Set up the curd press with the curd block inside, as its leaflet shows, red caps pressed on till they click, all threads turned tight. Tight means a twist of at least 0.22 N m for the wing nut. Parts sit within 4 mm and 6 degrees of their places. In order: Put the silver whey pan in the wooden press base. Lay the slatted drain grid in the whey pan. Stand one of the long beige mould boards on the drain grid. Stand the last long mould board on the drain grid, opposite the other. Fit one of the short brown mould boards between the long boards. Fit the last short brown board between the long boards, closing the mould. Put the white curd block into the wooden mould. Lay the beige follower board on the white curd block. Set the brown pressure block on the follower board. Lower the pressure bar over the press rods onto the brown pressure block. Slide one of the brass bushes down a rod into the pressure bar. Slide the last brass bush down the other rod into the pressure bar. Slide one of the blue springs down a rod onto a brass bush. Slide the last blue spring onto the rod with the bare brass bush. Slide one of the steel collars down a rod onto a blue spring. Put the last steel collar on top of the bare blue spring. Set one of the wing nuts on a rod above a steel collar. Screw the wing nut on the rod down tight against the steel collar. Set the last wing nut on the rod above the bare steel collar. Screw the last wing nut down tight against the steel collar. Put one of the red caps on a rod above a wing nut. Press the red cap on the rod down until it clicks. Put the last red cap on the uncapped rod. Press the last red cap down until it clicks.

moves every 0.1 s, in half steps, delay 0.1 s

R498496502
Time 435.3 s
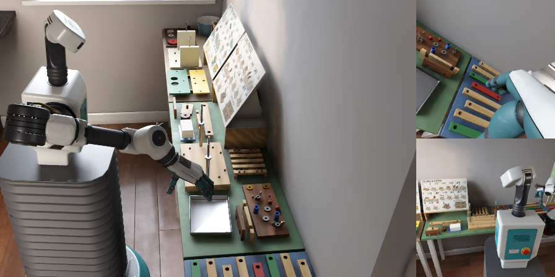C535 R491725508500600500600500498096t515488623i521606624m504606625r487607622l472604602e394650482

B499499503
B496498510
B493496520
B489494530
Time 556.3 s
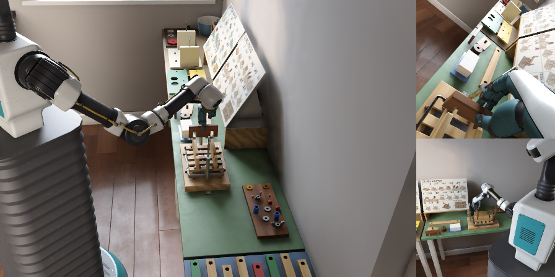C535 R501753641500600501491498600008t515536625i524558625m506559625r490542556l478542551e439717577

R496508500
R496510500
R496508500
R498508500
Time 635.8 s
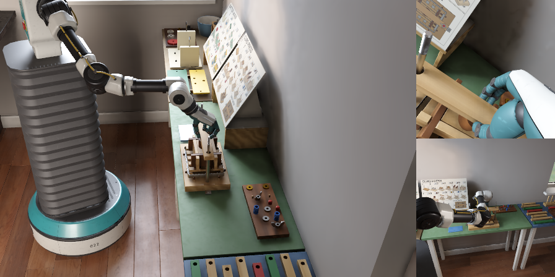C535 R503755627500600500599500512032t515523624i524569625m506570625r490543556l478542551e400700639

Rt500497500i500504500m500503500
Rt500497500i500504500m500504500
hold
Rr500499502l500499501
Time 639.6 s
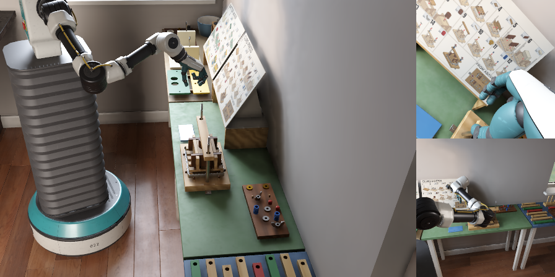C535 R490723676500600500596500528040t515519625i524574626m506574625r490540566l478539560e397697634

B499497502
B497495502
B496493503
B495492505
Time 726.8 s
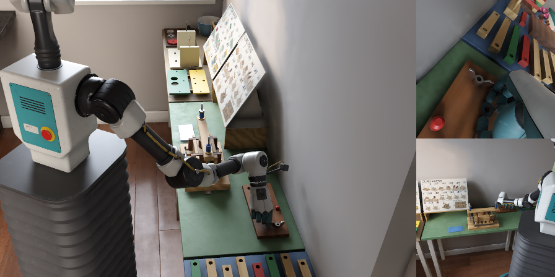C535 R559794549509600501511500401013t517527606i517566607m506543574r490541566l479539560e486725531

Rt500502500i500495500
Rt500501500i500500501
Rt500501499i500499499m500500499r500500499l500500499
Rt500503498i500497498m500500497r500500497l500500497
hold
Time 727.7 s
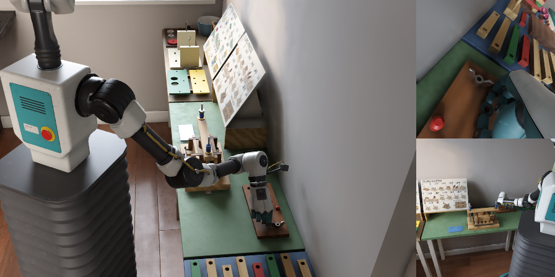C535 R559794548509600501511500401009t518530606i518563607m506543570r491540562l479539556e486725531

Rm500500497r499500497l500500498
hold
R496488500m500500497r500501497l500501498
R496470500
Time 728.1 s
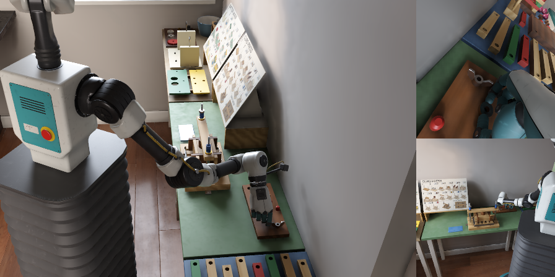C535 R559794548509600501511500401008t518530606i518563607m506543567r490540559l479540553e486725531

R494444504500492500500
R485424513500476500500i501494497m500501498r499501499l500501499
R471414522500460500500
R460410531500450500500
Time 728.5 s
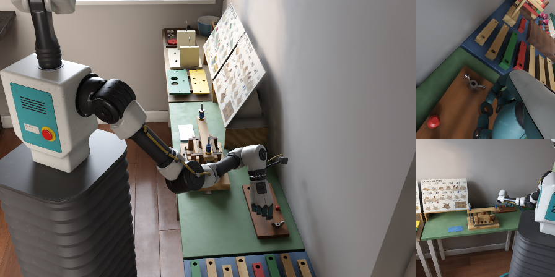C535 R558785550509600502518500402008t518530606i518563608m506544564r490541557l479541552e486725524

R456408537498444500500m500501499r500501499
R453410543498440500500
R451412546500440500500
R451416548500440502500
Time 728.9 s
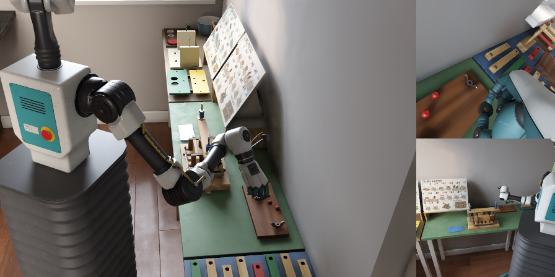C535 R550768557508600504552499415009t518530606i518563608m506545563r490542556l478541551e485725511

R447420550500440502500
R446422552498440500500
R444426554500442500500
R440430556500442500500
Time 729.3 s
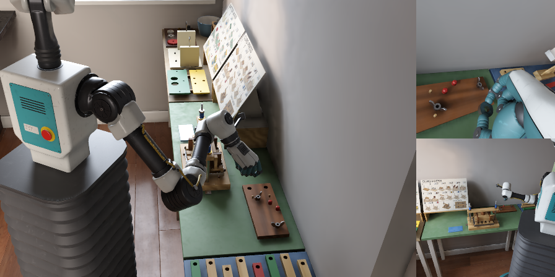C535 R540752566506600506582499443009t518530606i518563608m506545563r490542556l478541551e485723505

R438436560500442500500
R434442563500440500500
R431448567500440500500
R429458569500440500500
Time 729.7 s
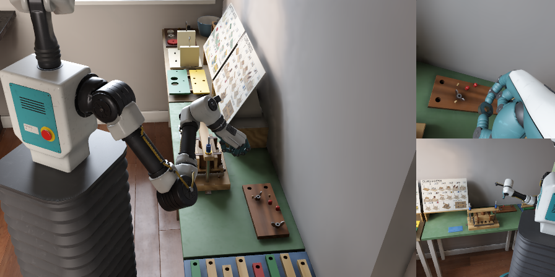C535 R526738579502600508599499486009t518530606i518563608m506545563r490542556l478541551e478730513

R429472571498442500500
R429488567498446500500
R440500556500454500500
R455508541500466500500
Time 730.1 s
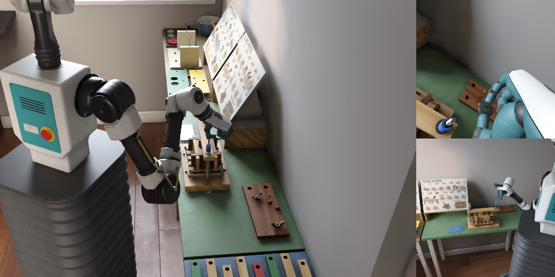C535 R513733591500600507598499520009t518530606i518563608m506545563r490542556l478541551e465737525

R474508524500478500500
hold
hold
hold
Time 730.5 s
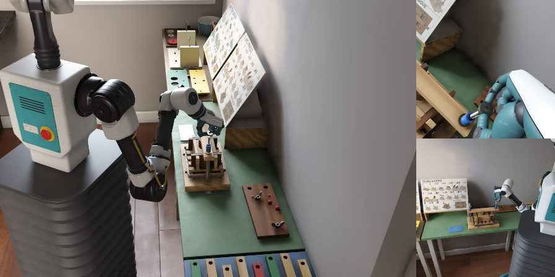C535 R507735596498600507593499537009t518530606i518563608m506545563r490542556l478541551e458739530

hold
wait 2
R496498502
R496498504
hold
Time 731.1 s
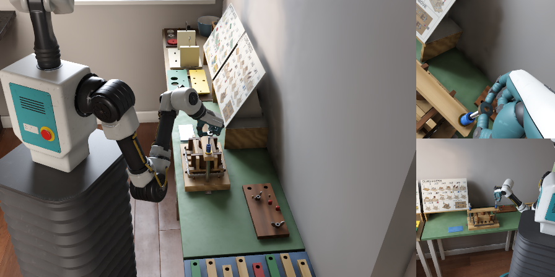C535 R507735596498600507593499536009t518530606i518563608m506545563r490542556l478541551e457739530

hold
hold
hold
R496498500500500498500
R496502500
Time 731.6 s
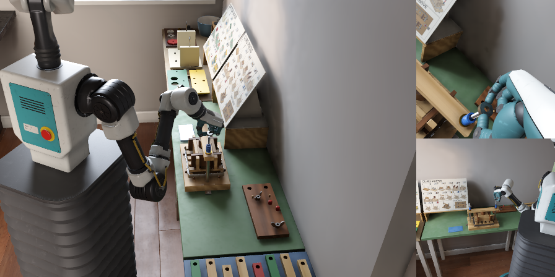C535 R507735597498600507593499536009t518530606i518563608m506545563r490542556l478541551e457739531

R494504500500500496500t499502499
R494506500
R494506502
R498506502
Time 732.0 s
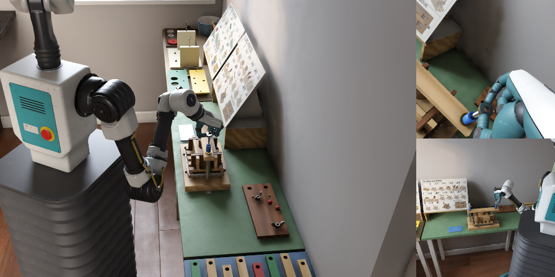C535 R507737597500600507593497537009t518530606i518563608m506545563r490542556l478541551e454740530

R498508502
R498508500
R498508500
R498506500
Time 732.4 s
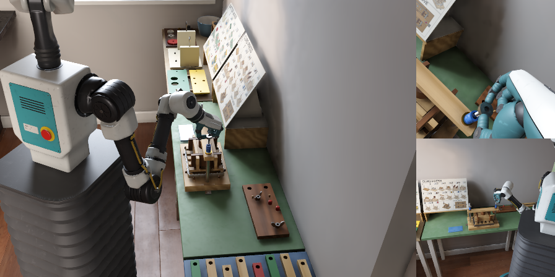C535 R507739597500600507593497536009t518530606i518563608m506545563r490542556l478541551e453740529

hold
hold
R498498502
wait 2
R498510500
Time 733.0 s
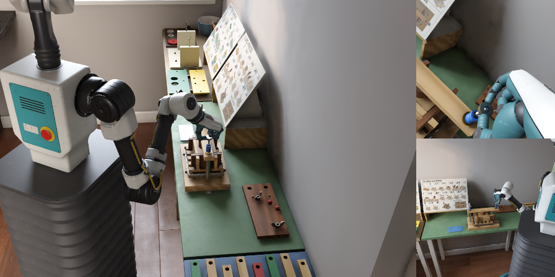C535 R507740597500600507593497536009t518530606i518563608m506545563r490542556l478541551e453740528

R496524500502500498500
R496530500
R496526500
R498520502
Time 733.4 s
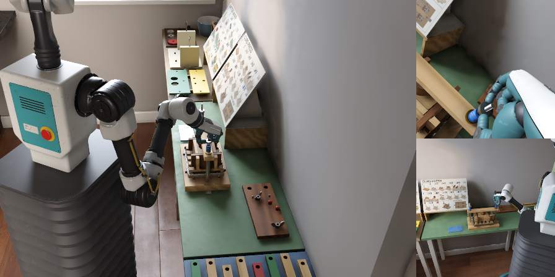C535 R507745597501600508593496536009t518530606i518563608m506545563r490542556l478541551e450741525

R498516502t499501499i501495497
Rt500501500i500498499
R498500500t500499500i500501500
Rt500496501i500503500
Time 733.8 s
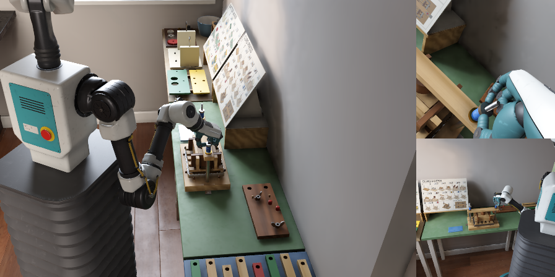C535 R507747597501600508593496536010t518530606i518564608m506545563r490542556l478541551e449741524

Rt500495501i500504500
Rt500497500
Rm500499504r500498502l500499502
Ri499501500m500498507r500498506l500498505
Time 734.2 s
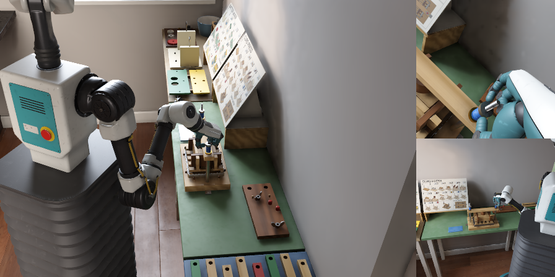C535 R507747597501600508593496536016t518526607i518567608m506545563r490542556l478541551e449741524

Rm500498507r500500505l500499504
Rm500500506r500500503
Rm500500505r500500502l501500502
Rr500500502
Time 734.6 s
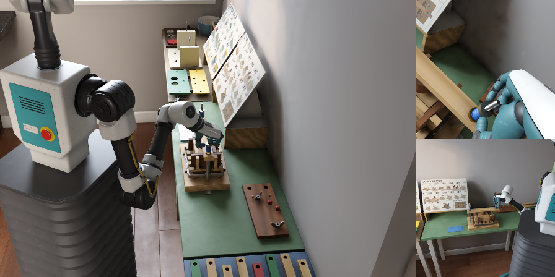C535 R507747597501600508593496536015t518526607i517568608m506543571r490541561l478540555e449741524

Rm500500502r500500502l500500502
Rr500500502l500500502
R498486502r500500502
R498468502r500500502
R498446502l501500501
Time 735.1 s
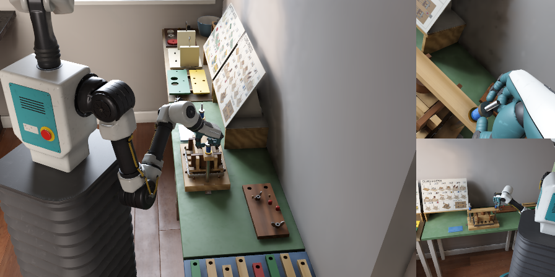C535 R507747597501600508593496536015t518526607i517568608m506543574r490541564l478540558e449741524

R498430500r500499501
R498428500
R498442502
R498464502
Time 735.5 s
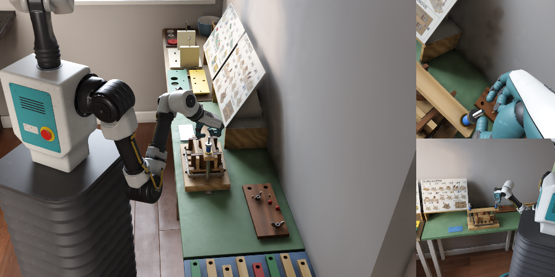C535 R507733597501600509593496536015t518526606i517568608m506543574r490540566l479540559e455739532

hold
hold
hold
hold
Rt500498504i499504506
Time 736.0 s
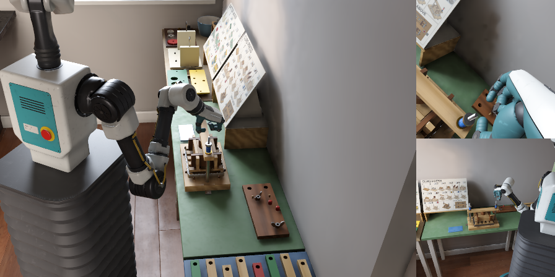C535 R507731597501600508593496536015t518526606i517568608m506543574r490540566l479540559e456739534

Rt500488514i498515515
Rt500475517i498529516
Rt500469513i499531509
R496496500t498475504
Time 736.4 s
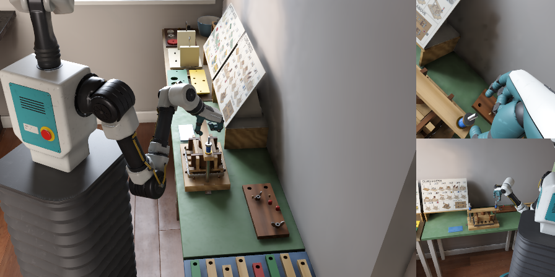C535 R507731597501600508593496536044t518509622i514591625m506543574r490540566l479540559e456739534

Ri501509498
Rt498493498
hold
hold
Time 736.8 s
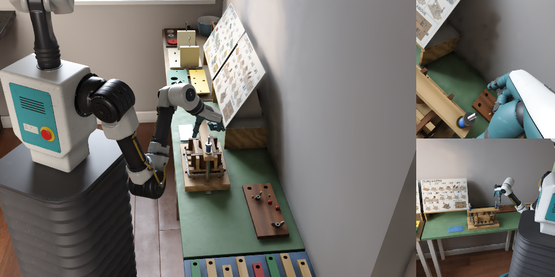C535 R507730597501600508593496536069t516489623i515602625m506543574r490540566l479540559e456739534

hold
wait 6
R516492503500488500500t500516502i500490501
R534492506498476500500t500518502i500489501
R550504502498466500500i500491500
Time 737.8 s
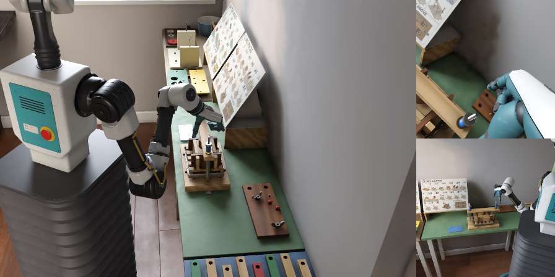C535 R508730597501600508592496539066t516490623i515599626m506543574r490540566l479540559e459738532

R552520500498462500500t500511500
R552534498498460500500t499511500i499495499
R548546499498456500500t500513499i500491499
R546558497498452500500t500511500i500490500
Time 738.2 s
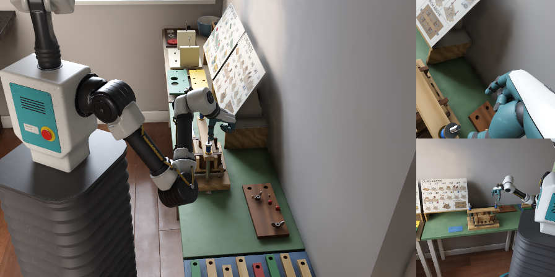C535 R519734597499600506580497560042t515509625i515589626m506543574r490540566l479540559e485725510

R546568493500446500500t500509500i500490500
R549574487500442500500t500508500i500488500
R551576482500442500500t500507500i500488500
R551572480500446498500t500502499i500495499
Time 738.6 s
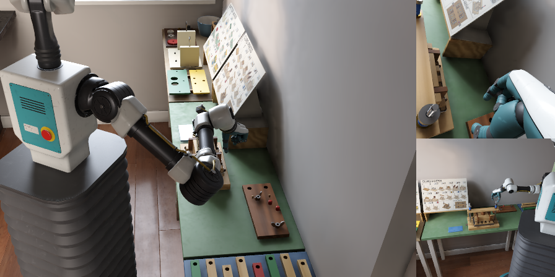C535 R530749594497600503549499587021t515523624i515573626m506543574r490540566l479540559e501699493

R548568477500448498500t500502500i500496500
R546564473500448498500t500502499i500496499
R546562471500450498500t501506499i501492499m500500498r500501498l500500498
R544558469500450498500t500501500i500498500m500500501r500501500l500499500
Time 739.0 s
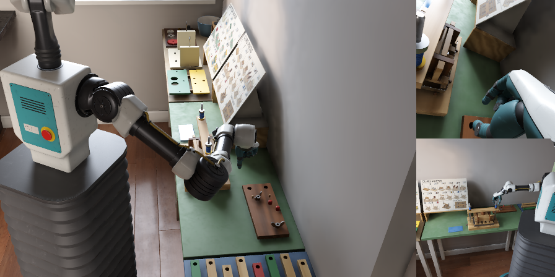C535 R538761590497600501520499598016t515525624i515568625m506543574r490540566l479540559e502699494

R544556465500450496500t500498501i500501501m500500501r500500501
R545554461500448496500t499498501i499503501
R547552457500448496500l500500501
R538540463500454498500
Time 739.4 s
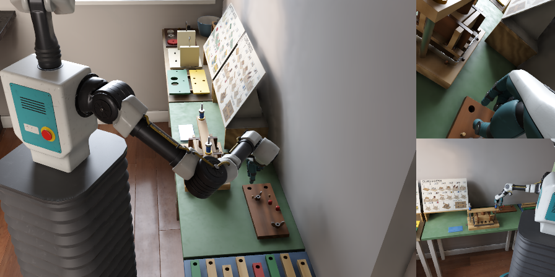C535 R548773583499600500486500599014t515526624i516567626m506543574r490540566l479539559e502705503

R526528472500466498500
R513512483498480498500
hold
hold
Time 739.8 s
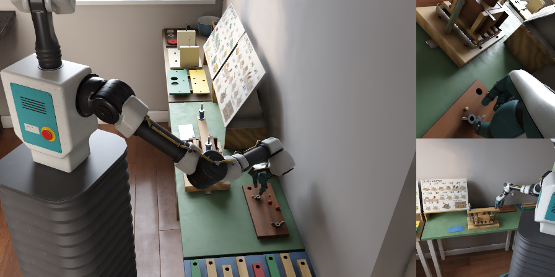C535 R555780577499600500461500592014t515526624i515567626m506543574r490540567l479539560e502708515

hold
hold
R498498500
hold
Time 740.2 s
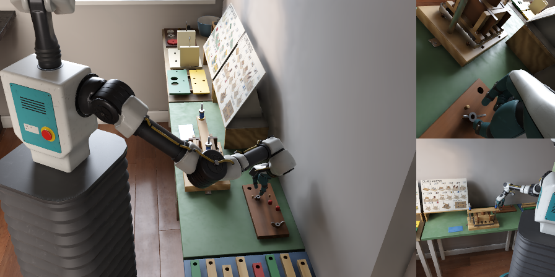C535 R555780577500600500461500592014t515526624i515567626m506543574r490540567l479539560e502708515

R498506498
R498518496
R496528496
R496528498
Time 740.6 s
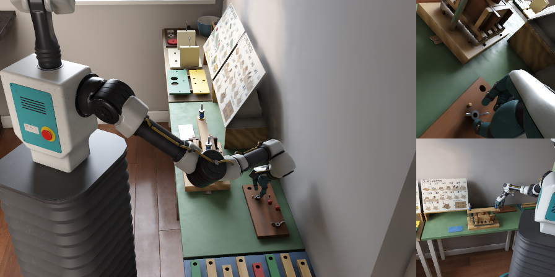C535 R555783576500600500461500592014t515526624i515567626m506543574r490540567l479539560e502709517

R498524498
R498520500
R496514500
hold
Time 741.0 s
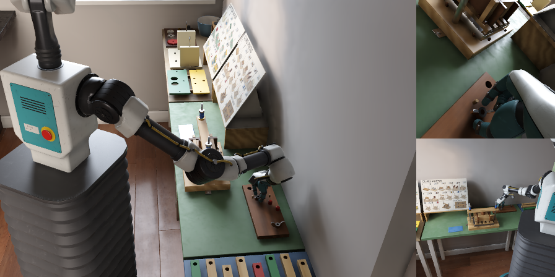C535 R555789576500600500461500592014t515526624i515567626m506543574r490540567l479539560e501711522

hold
Ri500501500
Rt500506500i500494500
hold
hold
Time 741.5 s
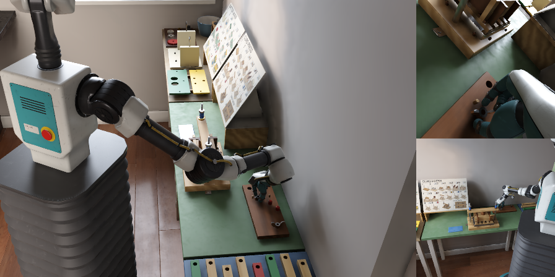C535 R555789576500600500461500592011t515529624i515565626m506543574r490540567l479539560e501711522

Rt500505500i501493500
Rt500505500i501493500
Rt500502500i501492500
Rt500504499i501493498r500500499
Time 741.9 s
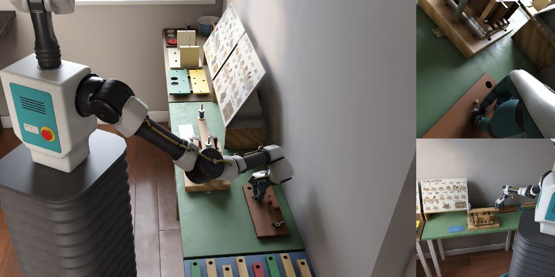C535 R555789576500600500461500592004t515533625i515561627m506543574r490540567l479539560e501711522

Rt501509497i502489496m500500498r500500497l500501498
Rt502514495i503486494m500500497l501500497
Rr500500497l501501497
Rt501515495i502485494m500500497r500500497l501501497
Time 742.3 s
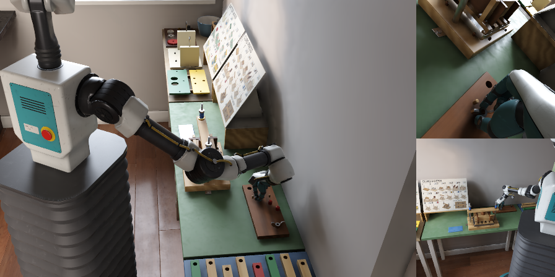C535 R555789576500600500461500592003t515533624i516559626m506543572r490540564l479539558e501711522

Ri502485495m500500497r500500497
Rt501514496m500500497r500500497l500500498
Rm500500497r500500497l500500498
hold
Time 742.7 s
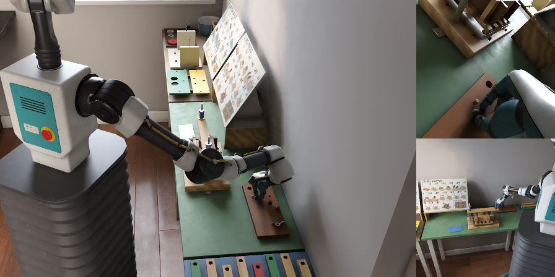C535 R555789576500600500461500592003t515534624i516559626m506544568r490540560l479540554e501711522

Rt502514496m500500497r500501497l500501498
R496484500500502498500
R494462502500504498500m500500497l500501498
R487442517500516498500m500500497r499501499
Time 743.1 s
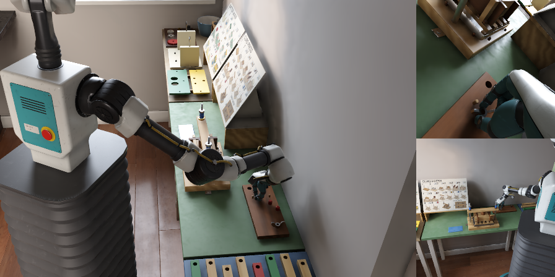C535 R555788576500600500462500593003t515534624i516559626m507544566r490541558l479541552e501711521

R476434534500532500500
R463436547502542500500
R456434557502548500500m500501499r500501499
R452432563502552500500
